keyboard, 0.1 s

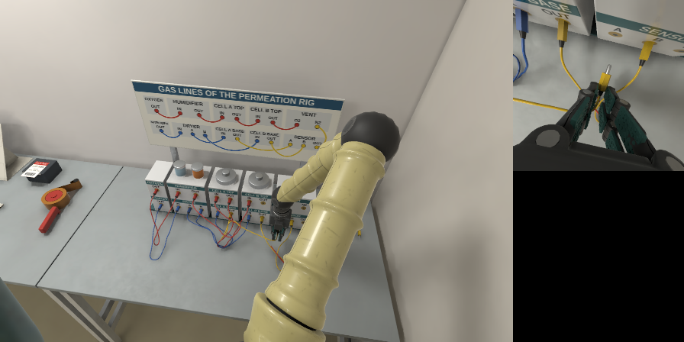R 116 995 688, -1 100 1, 98 1 -21, 13. Camera 1945, 2 68 73, 100 -3 0

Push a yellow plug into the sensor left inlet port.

> d3 f5 w8 q1 x13
